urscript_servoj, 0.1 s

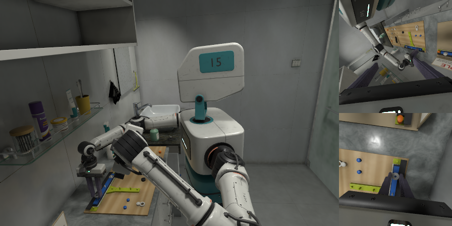R joints 88 10 -93 52 -90 86 -33, 594 -92 62, 0 0 -100, 97 -25 0, 27. L joints 107 76 -70 110 144 -72 28, 382 168 425, 16 -86 -48, 38 51 -77, 128. Torso joints 377. Base. Camera 296 804 765, -11 -94 -33, -99 13 -7
servoj([1.5353, 0.1823, -1.6169, 0.9153, -1.5681, 1.5082, -0.5814]) # right
rq_move(202) # right
servoj([1.8654, 1.3229, -1.2175, 1.9179, 2.5161, -1.2521, 0.4862]) # left
rq_move(0) # left
set_torso([0.377])
set_base([0.000, 0.000, 0.0000])

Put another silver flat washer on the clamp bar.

servoj([1.5273, 0.1808, -1.6195, 0.9118, -1.5712, 1.5003, -0.5831]) # right
rq_move(217) # right
set_base([0.000, 0.000, -0.0003])
